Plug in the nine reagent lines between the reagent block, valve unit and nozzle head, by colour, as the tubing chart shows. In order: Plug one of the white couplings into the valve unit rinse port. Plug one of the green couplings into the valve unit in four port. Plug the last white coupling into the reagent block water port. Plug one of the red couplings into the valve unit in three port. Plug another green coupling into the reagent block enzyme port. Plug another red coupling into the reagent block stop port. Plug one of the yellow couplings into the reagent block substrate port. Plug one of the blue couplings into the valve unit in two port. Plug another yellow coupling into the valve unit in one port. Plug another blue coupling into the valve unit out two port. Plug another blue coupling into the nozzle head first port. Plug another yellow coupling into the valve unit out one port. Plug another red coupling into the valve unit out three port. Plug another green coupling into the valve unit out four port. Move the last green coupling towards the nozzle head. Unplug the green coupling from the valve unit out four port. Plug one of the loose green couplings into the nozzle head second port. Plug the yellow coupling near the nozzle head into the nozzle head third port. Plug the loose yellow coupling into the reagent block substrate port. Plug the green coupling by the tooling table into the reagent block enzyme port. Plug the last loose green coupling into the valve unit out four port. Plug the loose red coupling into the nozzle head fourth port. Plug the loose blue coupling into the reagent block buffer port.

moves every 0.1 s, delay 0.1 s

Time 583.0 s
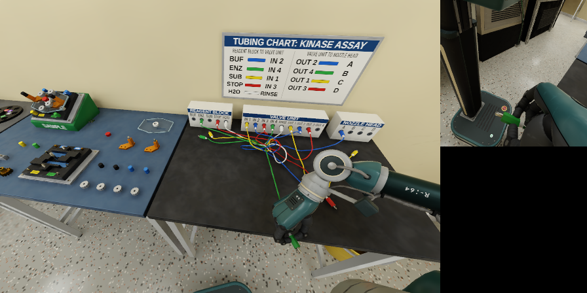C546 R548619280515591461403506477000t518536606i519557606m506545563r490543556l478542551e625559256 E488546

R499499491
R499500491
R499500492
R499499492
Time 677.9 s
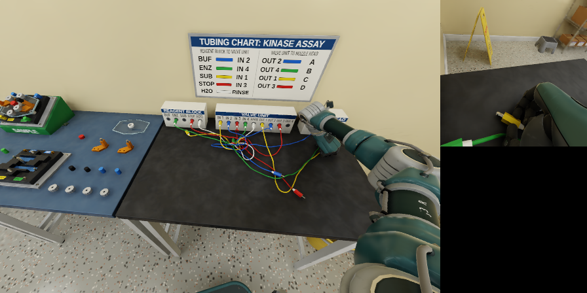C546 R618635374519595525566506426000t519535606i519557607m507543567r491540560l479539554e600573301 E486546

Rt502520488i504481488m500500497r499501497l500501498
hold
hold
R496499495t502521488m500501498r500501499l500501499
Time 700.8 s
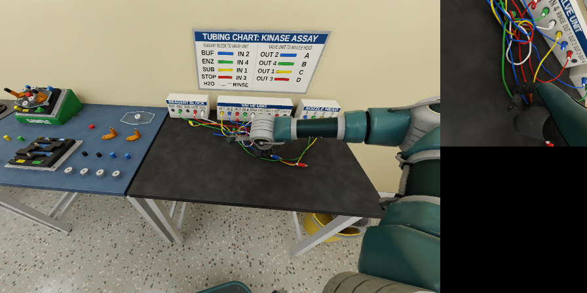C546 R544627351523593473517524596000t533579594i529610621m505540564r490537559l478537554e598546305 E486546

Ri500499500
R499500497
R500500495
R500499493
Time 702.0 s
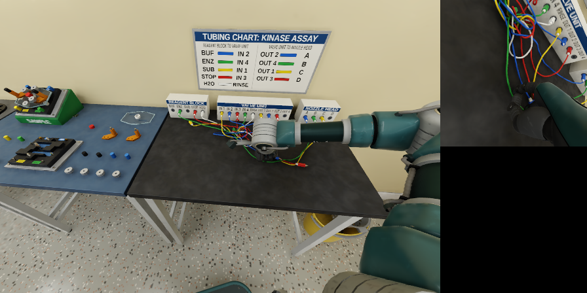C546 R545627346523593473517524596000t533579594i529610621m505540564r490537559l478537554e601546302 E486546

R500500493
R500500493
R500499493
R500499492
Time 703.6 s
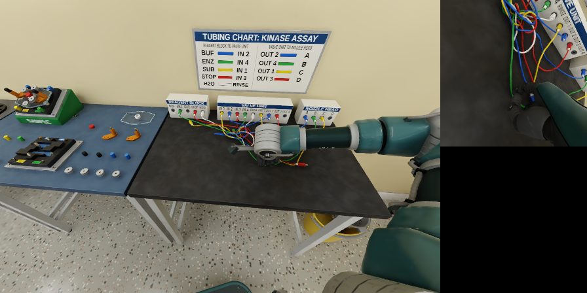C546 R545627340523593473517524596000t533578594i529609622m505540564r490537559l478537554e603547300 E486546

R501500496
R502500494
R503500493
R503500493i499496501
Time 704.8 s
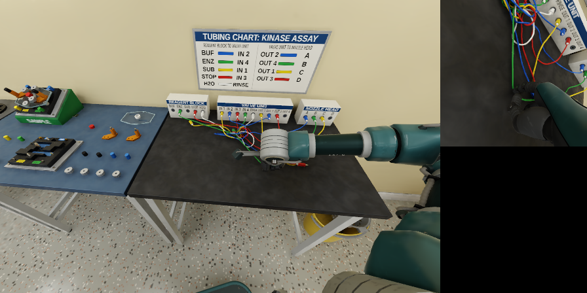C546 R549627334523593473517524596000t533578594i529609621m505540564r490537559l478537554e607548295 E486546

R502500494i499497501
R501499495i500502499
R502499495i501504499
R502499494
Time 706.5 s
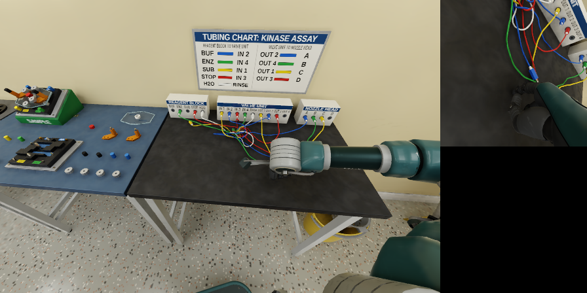C546 R553627327523593472517524596000t533578594i529610622m505540564r490537559l478537554e612552288 E486546

R500475500
R503468503500500499500
R509469509500500496500
R519479521500500493500
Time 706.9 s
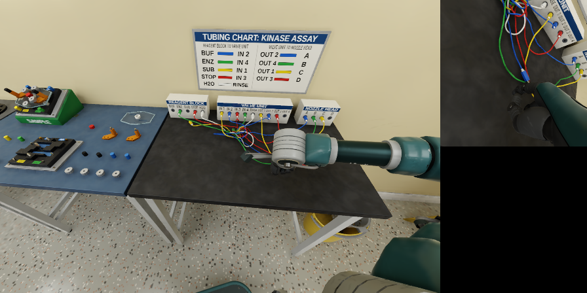C546 R554617329524593472517524596000t533578594i529610622m505540564r490537559l478537554e614550286 E486546

R528490532500500490500
R533496538500499489500
R534498538500499488500e496495506
R534498538500500488500
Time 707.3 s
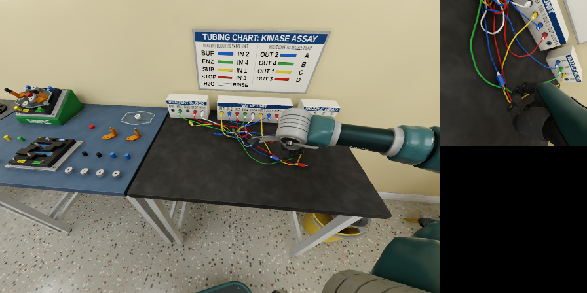C546 R567613342536589472520522596000t533578594i529610622m505540564r490537559l478537554e612549288 E486546

R533497538501500488500
R534499538501499488500
R534499538501499488500
R534498538500500488500
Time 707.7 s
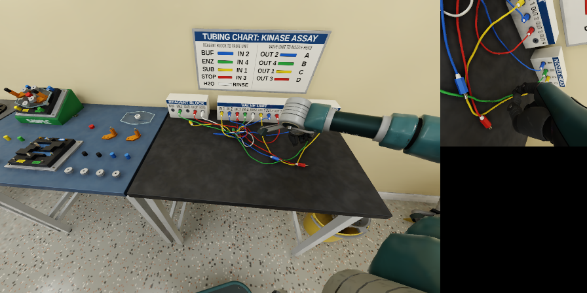C546 R582612359551581472523519595000t533578594i529610622m505540564r490537559l478537554e609547293 E486546

R533499538500500488500
R531503535500500489500
R527509532501499491500
R520515524501499494500
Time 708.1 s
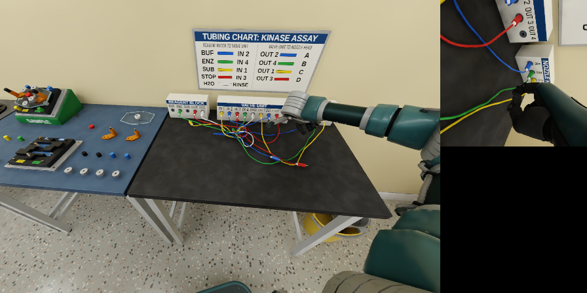C546 R597612375563572470527516595000t533578594i529610622m505540564r490537559l478537554e603547300 E486546

R512520516e489504512
R507521510
R504518507
R502511503
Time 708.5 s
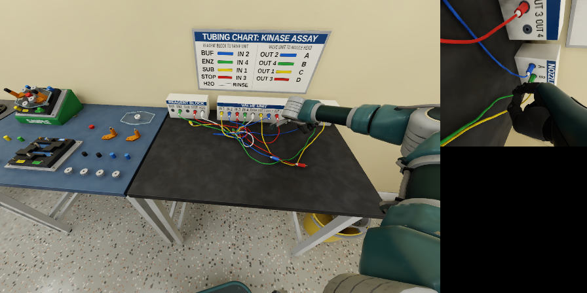C546 R602620382566569471527515595000t533578594i529610622m505540564r490537559l478537554e599550304 E486546

hold
hold
R499499499
hold
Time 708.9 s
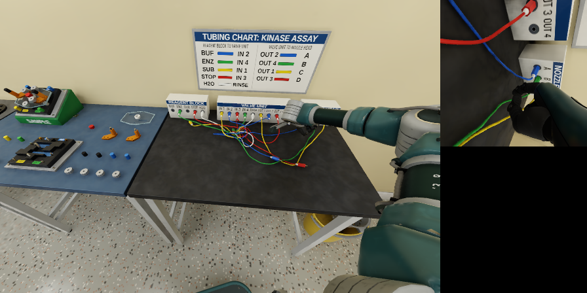C546 R603622382566570471526514595000t533578594i529610622m505540564r490537559l478537554e599550304 E486546

R500501500
R502502501
R502503502
R502503502
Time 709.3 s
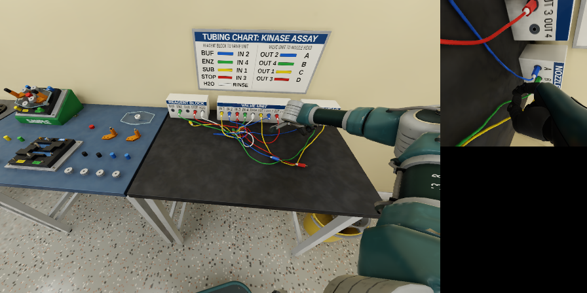C546 R604623383566570471526514595000t533578594i529610622m505540564r490537559l478537554e598551305 E486546

R502503502
R502503502
R502503502
R502503501
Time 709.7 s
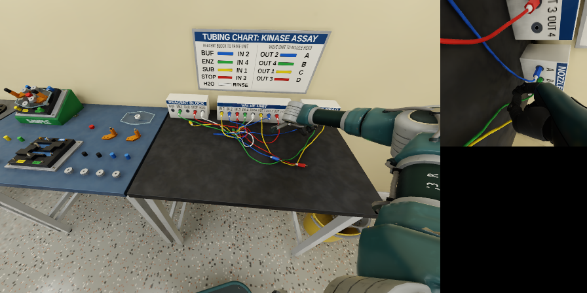C546 R605625385566570471526514595000t533578594i529610622m505540564r490537559l478537554e597551306 E486546

R502503501
R503501500
R504500499
R506499499
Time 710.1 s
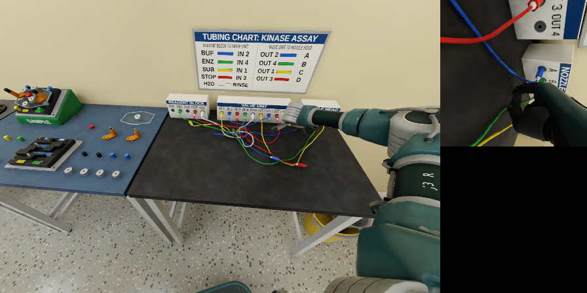C546 R606626385566570471526514595000t533578594i529610622m505540564r490537559l478537554e597552306 E486546

R506499499
R505499499
R505499498
R505499498
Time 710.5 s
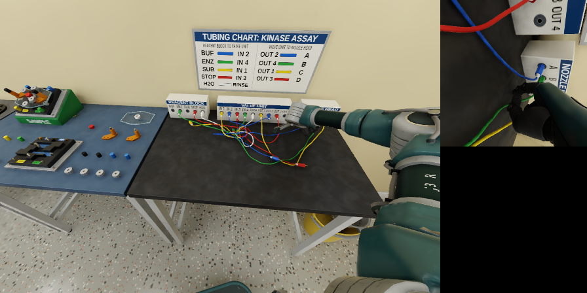C546 R609626386566570471526514595000t533578594i529610622m505540564r490537559l478537554e598552305 E486546

R505499499
R505499499
R505499499
R505499499
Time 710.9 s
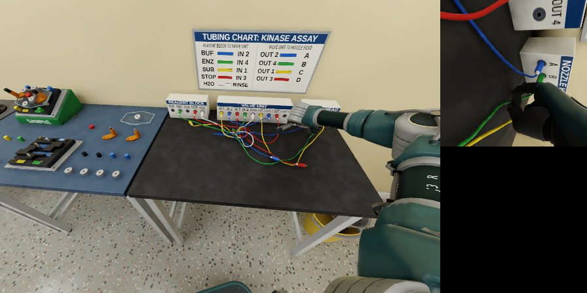C546 R611626386566570471526514595000t533578594i529610622m505540564r490537559l478537554e599552305 E486546

R505499499
R505499498
R505499498
R505498499
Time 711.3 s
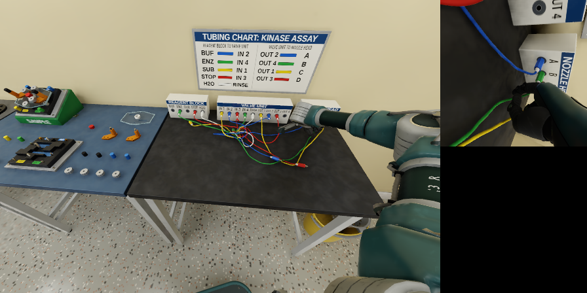C546 R614626385566570471526514595000t533578594i529610622m505540564r490537559l478537554e599552304 E486546

R503497498
R500495497
R499494496
R499493496
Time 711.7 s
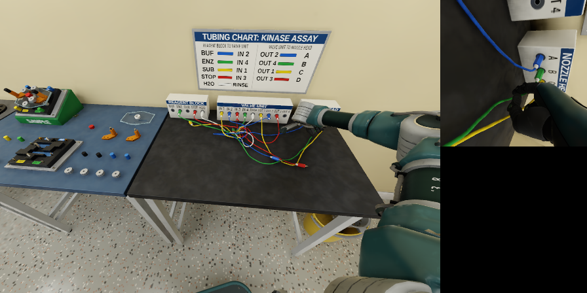C546 R615625385566570471526514595000t533578594i529610622m505540564r490537559l478537554e600552303 E486546

R499493496
R499493496
R499494496
R499494496
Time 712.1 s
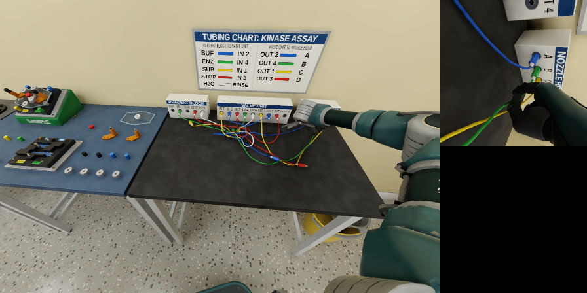C546 R615623384566570471526514595000t533578594i529610622m505540564r490537559l478537554e602551302 E486546

R499494496
R499494495
R498494495
R498495495499501501500i500500499
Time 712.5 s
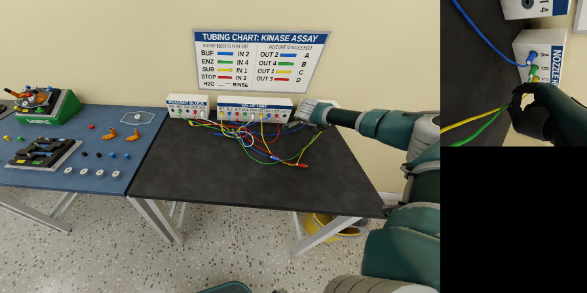C546 R615621383566570472526514595000t533578594i529610622m505540564r490537559l478537554e603550300 E486546

R498495495
R498495495499501500500
R498494495
R498494495499501500500
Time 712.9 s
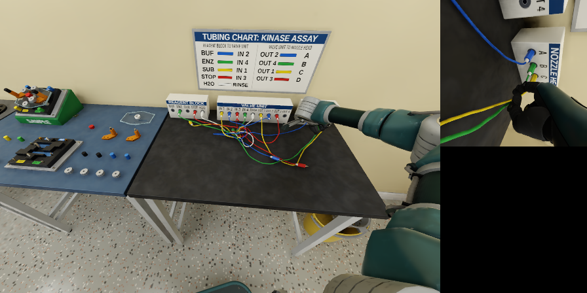C546 R614619381565570470527516595000t533578594i529610620m505540564r490537559l478537554e603550299 E486546

R498495495i500499501
R498495495499501500500
R498495495
R499496496500501500500
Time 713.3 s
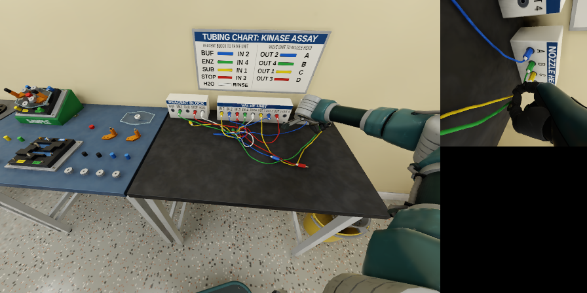C546 R613617379564569468528517594000t533578594i529610621m505540564r490537559l478537554e604549299 E486546

hold
hold
hold
R500499498i499499501
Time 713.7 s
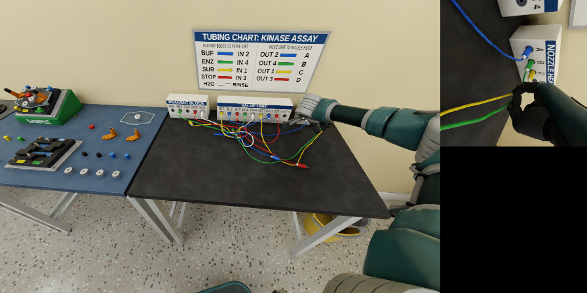C546 R613617379564570468529517594000t533578594i529610621m505540564r490537559l478537554e604549299 E486546

R502499498499500501500
R504499497498499501500
R505499497498499501500
R505499497498499500500
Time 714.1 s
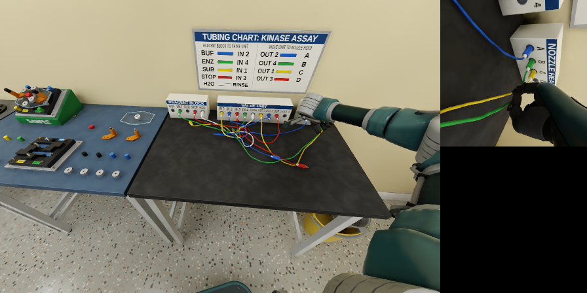C546 R615617379564570467528519594000t533578594i529610622m505540564r490537559l478537554e605549298 E486546

R505499497498499500500
R505499496498499500500
R505499496498499501500
R504498497498499501500i500499500
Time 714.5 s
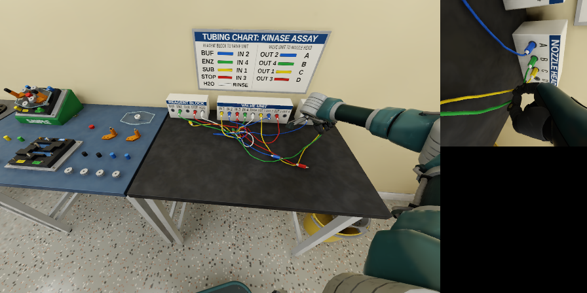C546 R617617378564569466526522594000t533578594i529610622m505540564r490537559l478537554e606549297 E486546

R503497496498499501500
R501497494497500500500i500498500
R500496493497500500500
R499496494497500501500i499498500
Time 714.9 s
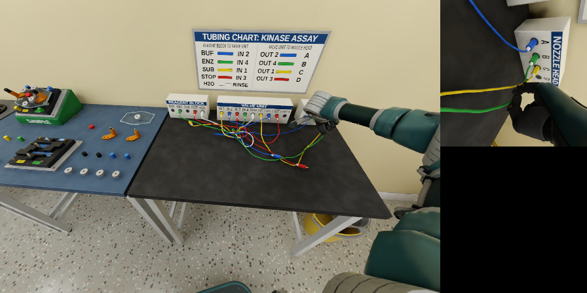C546 R618616376563568463525526593000t533578594i529610621m505540564r490537559l478537554e606549296 E486546

R499496494497500501500i499499500
R499496494497500501500
R499496494497500501500
R500496494497500500500
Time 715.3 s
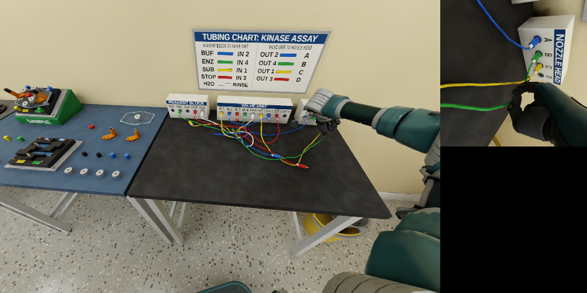C546 R618615374562568461524531592000t533578594i529609621m505540564r490537559l478537554e607549295 E486546

R500495494497500500500
R499496494497500501500i500500501
R499496494497500501500
R499496494497501501500
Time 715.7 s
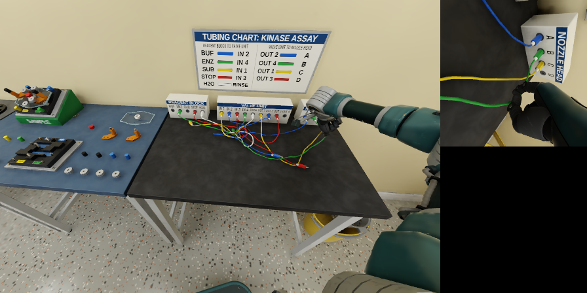C546 R618613372562566458524535590000t533578594i529611621m505540564r490537559l478537554e607548295 E486546

R499496494
R498497494
R497497493499500500500i499498501
R497497493499500501500
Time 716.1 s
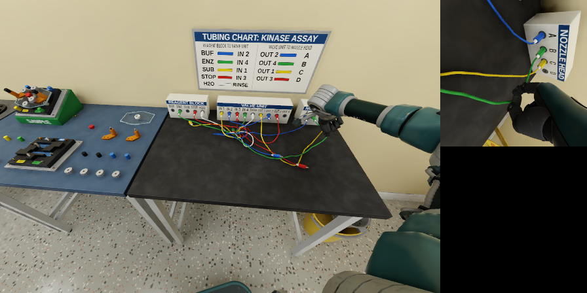C546 R618612370561566456524538589000t533578594i529611621m505540564r490537559l478537554e608548294 E486546

R497497493
R497497493i500498500
R497497494499501501500
R497497494
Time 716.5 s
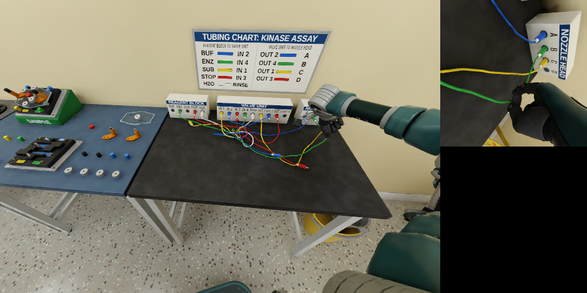C546 R617611368560566455524539589000t533578594i529609622m505540564r490537559l478537554e609548292 E486546

R497497494
R497497493
R497497493499500501500
R497497494i499500500
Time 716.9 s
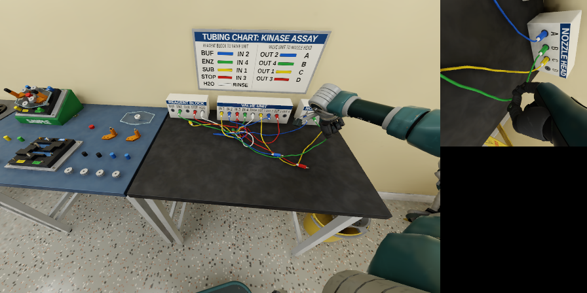C546 R616611366559566454524540588000t533578594i529609621m505540564r490537559l478537554e610548291 E486546

R497497494499501501500
R497497494i500500501
R497497494i500500501
R498497494500500501500i500499500
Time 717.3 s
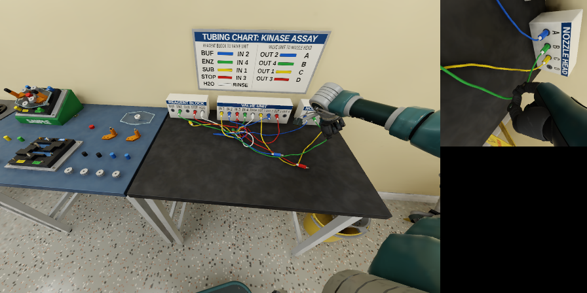C546 R615610364558566453524541588000t533578594i529611621m505540564r490537559l478537554e611548290 E486546

R498497493499500501500
R497497493
R497497494499500501500
R497497494i500498501
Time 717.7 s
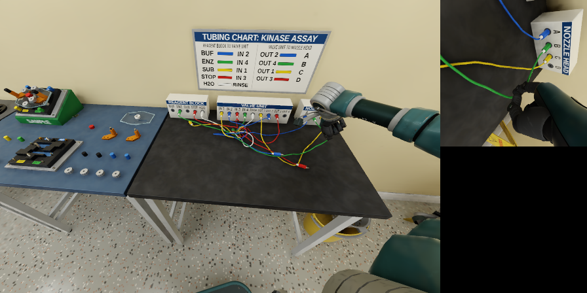C546 R614609362557567452523543587000t533578594i529611621m505540564r490537559l478537554e612548288 E486546

R497497493499501501500
R496497493
R496498494
R496498495i500498501
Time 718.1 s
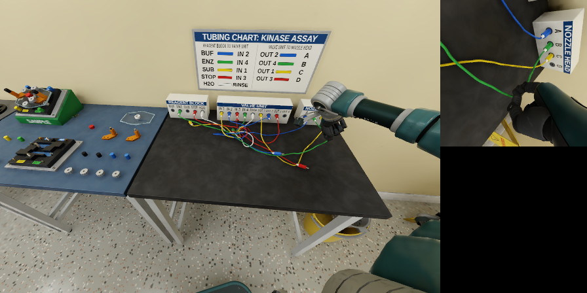C546 R613608359556567451523544587000t533578594i529610621m505540564r490537559l478537554e612548287 E486546

R496498495
R495497494500500501500
R495497494
R496498494
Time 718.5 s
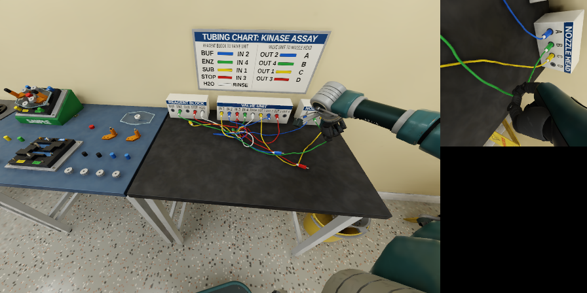C546 R611608358555567451523544587000t533578594i529610621m505540564r490537559l478537554e613549286 E486546

R496498494499501500500
R495498495i499498501
R495498495500500501500
R496498494500500501500
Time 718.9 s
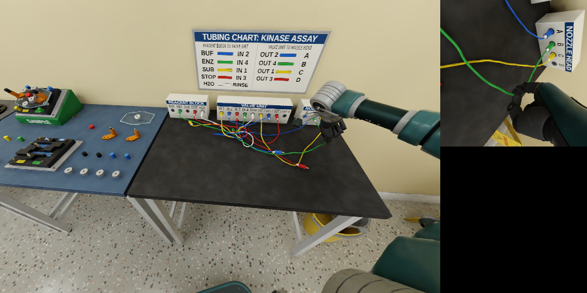C546 R609607356555567450524545586000t533578594i529610621m505540564r490537559l478537554e613549286 E486546

R496498493
R495498494
R496497495
R496497494499501501500
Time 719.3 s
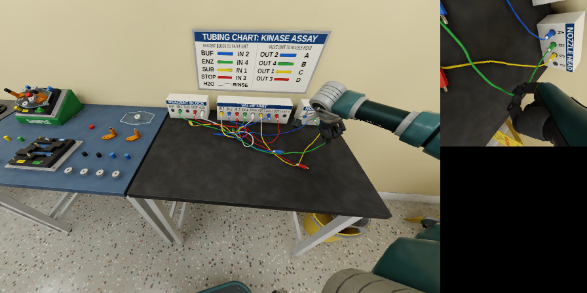C546 R608607354554567450523545586000t533578594i529610621m505540564r490537559l478537554e614549285 E486546

R495498494
R495498494
R495498495
R496497495i500498500
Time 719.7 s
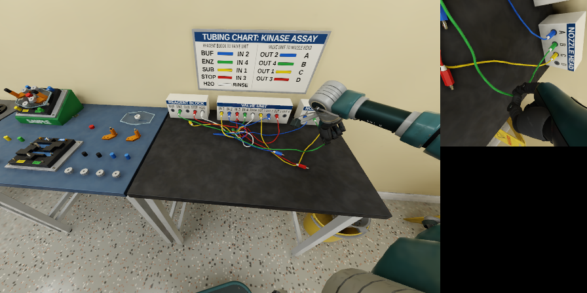C546 R606606352553567449524546586000t533578594i528610622m505540564r490537559l478537554e614549284 E486546

R496497495500500501500
R495498494
R495498494
R495498494
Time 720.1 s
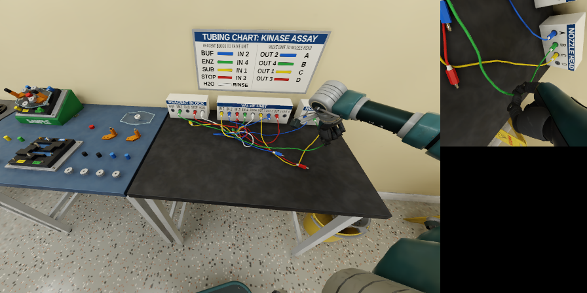C546 R605606351553568449523546586000t533578594i529609621m505540564r490537559l478537554e615549284 E486546

R496498494
R496498494
R495498494
R495498494i500499501
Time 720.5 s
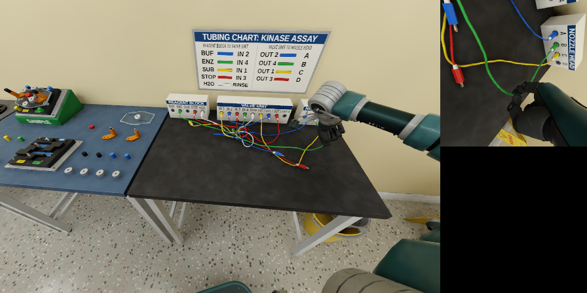C546 R603605349553568449523546586000t533578594i529609621m505540564r490537559l478537554e615549283 E486546

R495498495
R496498495
R495499494
hold
